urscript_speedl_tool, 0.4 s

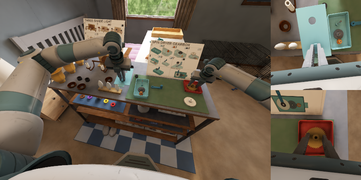R 463 523 513, 13 93 35, 94 0 -35, 46. L -85 404 458, 3 97 25, 99 0 -13, 11. Base. Camera 561, 0 75 66, 100 0 0

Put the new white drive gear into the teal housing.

speedl(in_tool([0.017, 0.001, -0.044, 0.00, 0.00, 0.00]), a=5) # right
rq_move(164) # right
speedl(in_tool([0.000, 0.000, 0.000, 0.00, 0.00, 0.00]), a=5) # left
rq_move(255) # left
set_base([0.000, 0.000, 0.000])
